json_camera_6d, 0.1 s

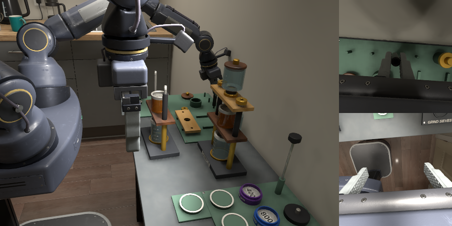R -70 20 448, -4 88 47, 22 47 -86, 110. L 196 -90 1088, 30 81 51, 21 47 -86, 15. Base. Camera 503, 4 -88 -47
{"right": {"position": [-0.070, 0.020, 0.448], "rotation": [0.974, -0.068, 0.217, 0.224, 0.467, -0.855], "gripper": 0.110}, "left": {"position": [0.196, -0.090, 1.088], "rotation": [0.933, -0.360, 0.028, 0.207, 0.469, -0.858], "gripper": 0.015}, "base": [0.000, 0.000, 0.000]}

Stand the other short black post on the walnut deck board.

{"right": {"position": [-0.070, 0.019, 0.448], "rotation": [0.974, -0.070, 0.217, 0.224, 0.467, -0.855], "gripper": 0.110}, "left": {"position": [0.193, -0.117, 1.068], "rotation": [0.933, -0.359, 0.028, 0.206, 0.469, -0.859], "gripper": 0.000}, "base": [0.000, 0.000, 0.000]}
